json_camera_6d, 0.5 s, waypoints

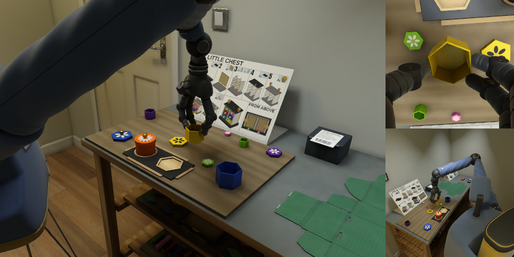R 13 -11 1014, -2 90 44, -66 -34 67, 49, tips 0 -37 177, 15 36 178, -15 34 178. Base. Camera 545, 2 -91 -42
{"arm": {"position": [0.013, -0.011, 1.014], "rotation": [-0.747, 0.279, -0.604, -0.665, -0.337, 0.666], "gripper": 0.049, "thumb": [0.000, -0.037, 0.177], "index": [0.015, 0.036, 0.178], "middle": [-0.015, 0.034, 0.178]}, "base": [0.000, 0.000, 0.000]}

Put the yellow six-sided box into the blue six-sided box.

{"arm": {"position": [0.080, 0.020, 0.920], "rotation": [-0.815, 0.237, -0.528, -0.578, -0.366, 0.729], "gripper": 0.034, "thumb": [0.000, -0.033, 0.176], "index": [0.015, 0.033, 0.178], "middle": [-0.015, 0.032, 0.178]}, "base": [0.000, 0.000, 0.000]}
